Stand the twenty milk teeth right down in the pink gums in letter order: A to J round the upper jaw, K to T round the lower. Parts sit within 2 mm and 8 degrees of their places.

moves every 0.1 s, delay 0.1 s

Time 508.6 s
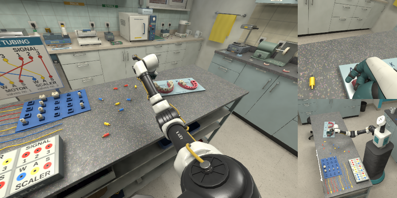C539 R495602428475596510536500593024t515520624i515575625m506543574r490540566l479539560e526596334 E454535

R447499482499489497500
R449499482499489497500
R449500482499489497500
R448500481499490497500
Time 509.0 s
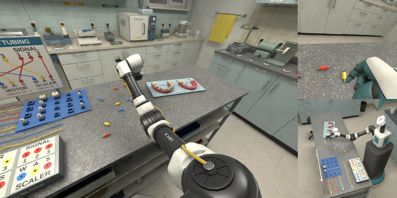C539 R473603420479598504520500598024t515520624i515575625m506543574r490540566l479539560e509597330 E454535

R449500480500490497500
R449500479500489498500
R449500479500489498500
R450500479500489497500
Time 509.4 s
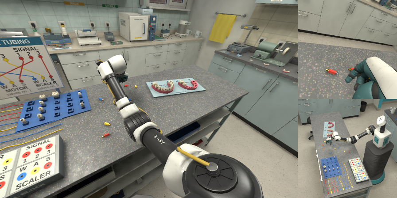C539 R448604411483599500502500600024t515520624i515575625m506543574r490540566l479539560e490594323 E454535

R449501478500489497500
R449501478501489497500
R450501477501490497500
R454500479501491497500
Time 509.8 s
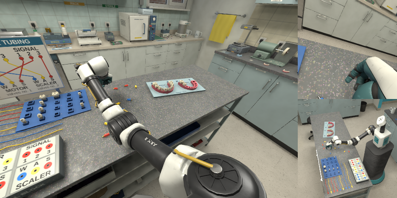C539 R429605403487599498487500599024t515520624i515575625m506543574r490540566l479539560e480590319 E454535

R459500481500491498500
R467501484500492499500
R476500488501495499500
R485500492501497499500
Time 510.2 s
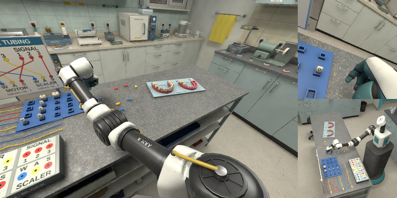C539 R413606396491600497475501597024t515520624i515575625m506543574r490540566l479539560e471583314 E454535

R491499495
R496499497500499500500
R499498498
R501498498
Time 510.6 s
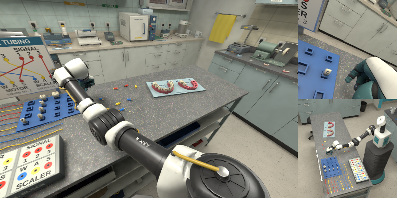C539 R409606395492600497473500596024t515520624i515575625m506543574r490540566l479539560e469580313 E454535

hold
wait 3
R501498499
R501499500
hold
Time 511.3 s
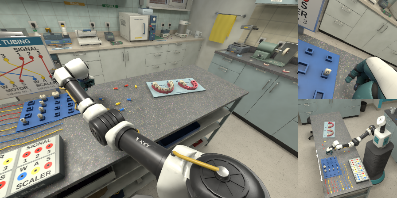C539 R409606395492600497473500596024t515520624i515575625m506543574r490540566l479539560e469580313 E454535

R501498499
hold
hold
B499501505
B496505518
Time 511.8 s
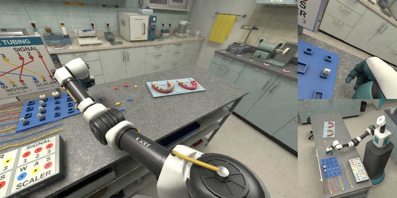C539 R409607395492600497473500596024t515520624i515575625m506543574r490540566l479539560e469580313 E454535

B493509535
B489513550
B487515558
B488516559
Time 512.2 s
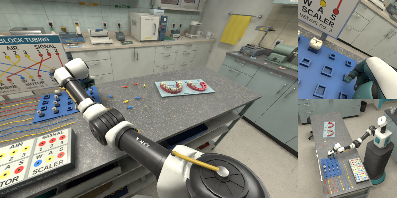C539 R409607394492600497473501596024t515520624i515575625m506543574r490540566l479539560e467580310 E454535

B490513550
B492509537
B496505519
hold
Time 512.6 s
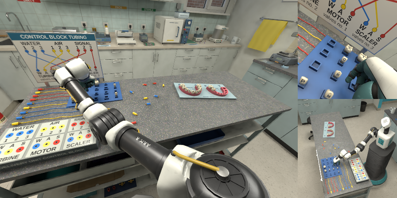C539 R410607396492600498473500596024t515520624i515575625m506543574r490540566l479539560e470580314 E454535

hold
hold
hold
hold
